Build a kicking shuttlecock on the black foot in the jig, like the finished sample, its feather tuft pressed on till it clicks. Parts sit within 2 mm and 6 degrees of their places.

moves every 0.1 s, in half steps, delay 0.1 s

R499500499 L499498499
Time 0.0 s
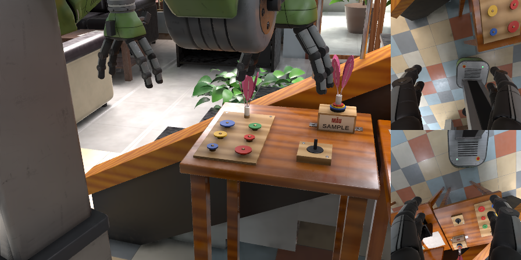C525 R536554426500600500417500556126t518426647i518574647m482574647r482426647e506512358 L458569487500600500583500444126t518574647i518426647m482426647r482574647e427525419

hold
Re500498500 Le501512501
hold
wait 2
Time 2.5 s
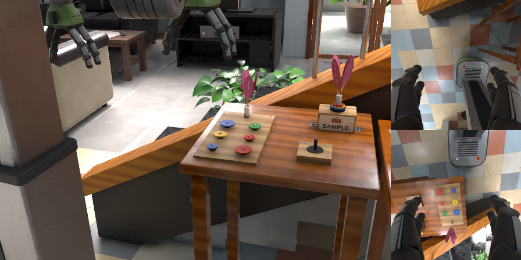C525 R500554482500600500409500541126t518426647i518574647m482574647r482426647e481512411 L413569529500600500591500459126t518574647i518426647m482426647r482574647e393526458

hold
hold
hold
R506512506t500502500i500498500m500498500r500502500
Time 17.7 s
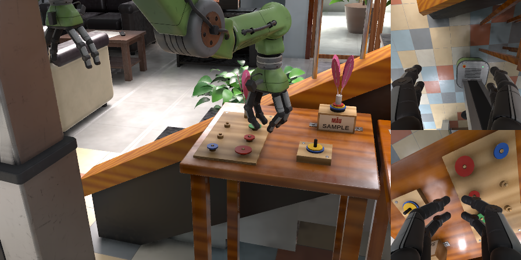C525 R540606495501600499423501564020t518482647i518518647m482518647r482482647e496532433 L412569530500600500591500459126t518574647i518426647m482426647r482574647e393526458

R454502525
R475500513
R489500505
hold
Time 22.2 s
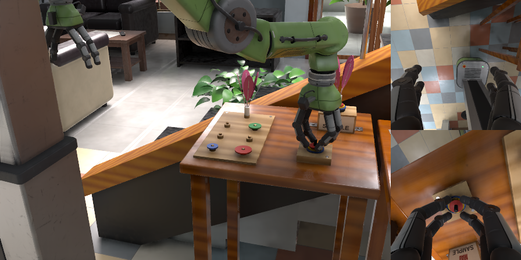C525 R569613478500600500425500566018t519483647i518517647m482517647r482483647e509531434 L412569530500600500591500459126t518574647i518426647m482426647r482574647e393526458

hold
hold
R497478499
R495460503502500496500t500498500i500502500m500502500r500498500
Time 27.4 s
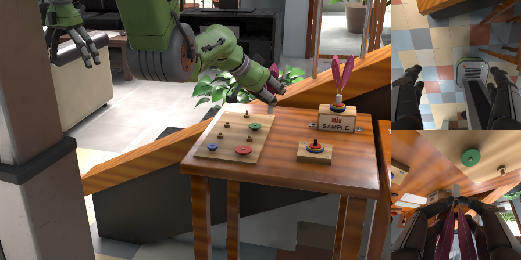C525 R550597516563567539448500585004t518491645i518511645m482504645r482495645e484540420 L412569530500600500591500459126t518574647i518426647m482426647r482574647e393526458

R551500408498524501500
R551502408498524501500
R549504409498524501500
R547504413498522501500
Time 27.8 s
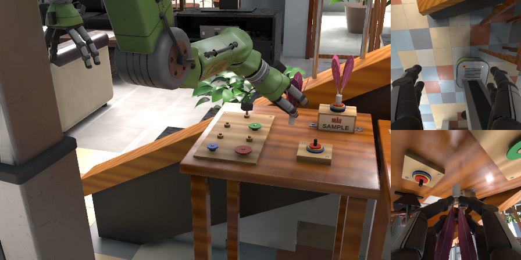C525 R561597497568568528462500593004t519491645i518511645m482504645r482495645e482540413 L412569530500600500591500459126t518574647i518426647m482426647r482574647e393526458

R543502423500520500500
R533500441499516498500
R520498461499512498500
R510500479t500529481i500460472m500461469r500538470
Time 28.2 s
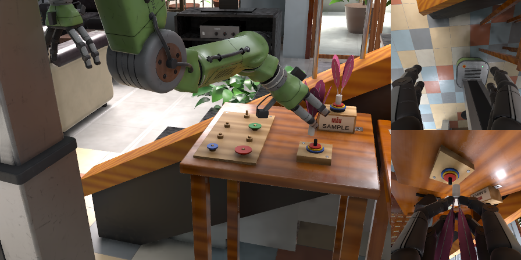C525 R570598481570569517476500597004t519491645i518511645m482504645r482495645e479540410 L412569530500600500591500459126t518574647i518426647m482426647r482574647e393526458

R504500491t500524486i500466479m500466476r500533478
hold
hold
R500504493
R504510488501500497500
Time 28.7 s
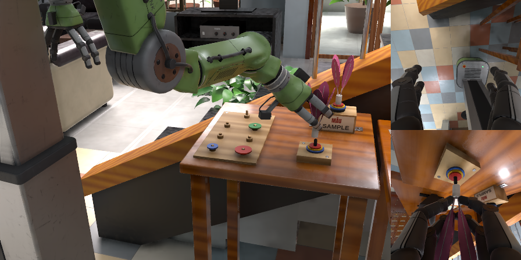C525 R571598479571569516478500597004t519491645i518511645m482504645r482494645e479540410 L412569530500600500591500459126t518574647i518426647m482426647r482574647e393526458

R502516489
R501518494
R499518498
R498524497500500500500t500528482i500462474m500462471r500537472
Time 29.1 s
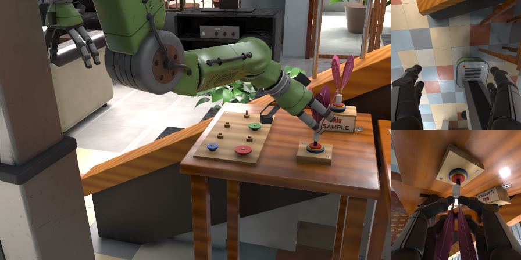C525 R572600478572567516478500597004t519491645i518511645m482504645r482494645e478540410 L412569530500600500591500459126t518574647i518426647m482426647r482574647e393526458

R498526497t500531479i500458470m500459466r500540467
Rt500534477i500455465m500456461r500544462
hold
hold
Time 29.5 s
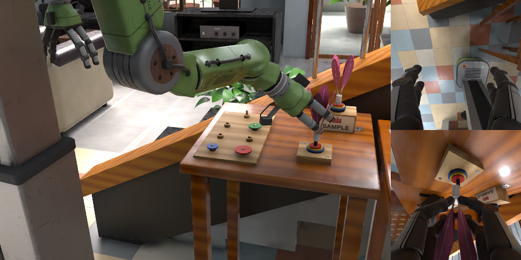C525 R572600478573566517477500597004t518491645i518511645m482504645r482495645e479540410 L411569529500600500591500459126t518574647i518426647m482426647r482574647e393526458

R500512496
R500502496
R501494497
R497488499
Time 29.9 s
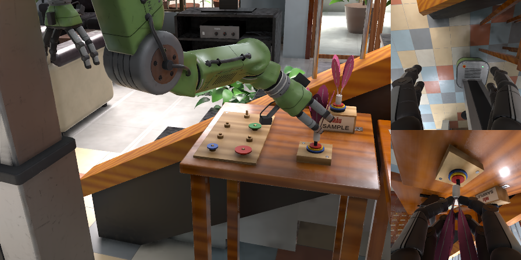C525 R571600478572567517478500597004t518491645i518511645m482504645r482495645e478540410 L412569530500600500591500459126t518574647i518426647m482426647r482574647e393527458

R498486501500500500500
R497490499t500529482i500460473m500461469r500538470
Rt500524486i500466479m500466476r500533477
hold
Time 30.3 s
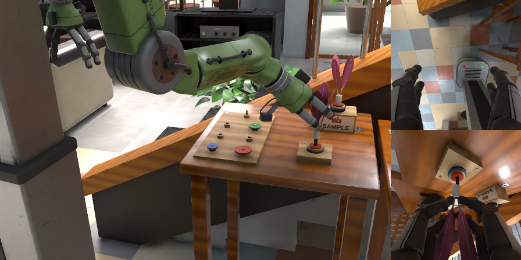C525 R571598478572568516478500597004t518491645i518511645m482504645r482495645e478540410 L412569530500600500591500459126t518574647i518426647m482426647r482574647e393526458

hold
R501500502501500502500
R500502504
R499506503
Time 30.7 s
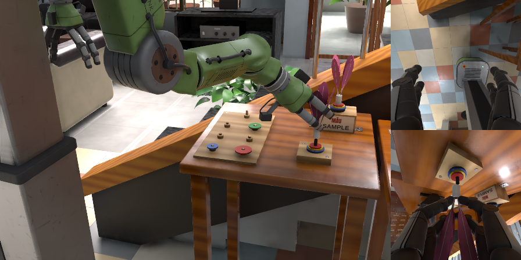C525 R571598478571568516478500597004t518491645i518511645m482504645r482494645e478540410 L412569530500600500591500459126t518574647i518426647m482426647r482574647e393526458

R497512499
R497514499
R500514500
R499516498
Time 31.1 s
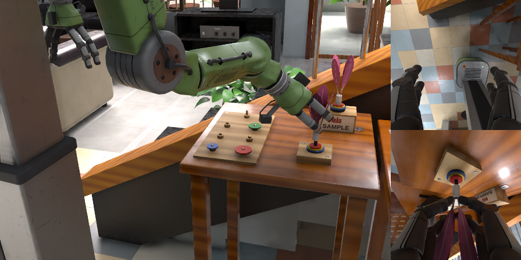C525 R571600479571568517478500597004t518491645i518511645m482504645r482494645e479540410 L412569530500600500591500459126t518574647i518426647m482426647r482574647e393526458

R499514498
R499510498
R499502498
hold
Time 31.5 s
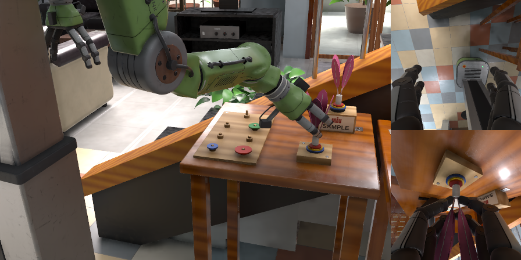C525 R571603479571568517478500597004t518491645i518511645m482504645r482494645e479540411 L412569530500600500591500459126t518574647i518426647m482426647r482574647e393526458

hold
R498508497
R496518498
R495526496
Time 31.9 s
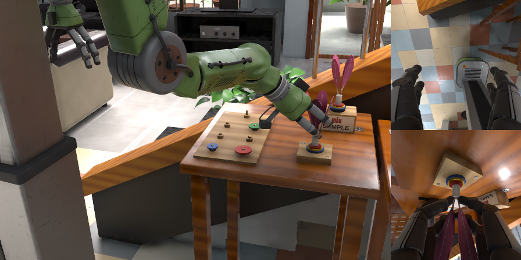C525 R571604479571568517478500597004t518491645i518511645m482504645r482494645e479540411 L412569530500600500591500459126t518574647i518426647m482426647r482574647e393526458

R493534493t500528483i501462474m501462471r500537472
R492542491t501531480i500458470m500458466r500541467
R494548490498500504500t501534476i500455465m500455460r500544461
R494546490r500543462
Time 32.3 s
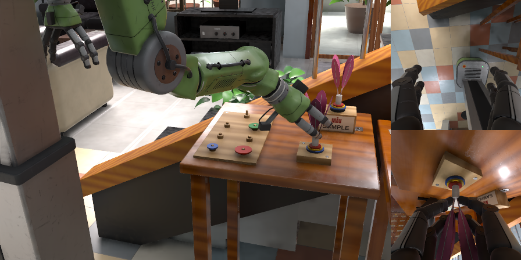C525 R571604479572567517477499597004t517491645i518510644m482504645r482495645e480541411 L411569529500600500591500459126t518574647i518426647m482426647r482574647e393526458

R492548488i500456466
hold
hold
R495536489
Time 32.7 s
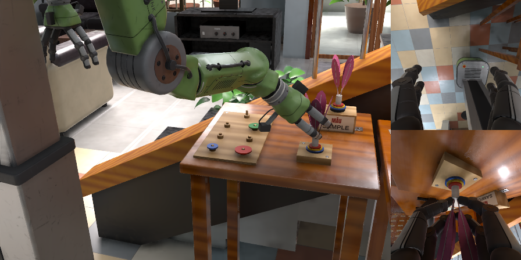C525 R571605479572567518477499597003t517491645i518510644m482504645r482495645e480541412 L411569529500600500591500459126t518574647i518426647m482426647r482574647e393526458

R496524490
R498512494
R500500496
R500494496
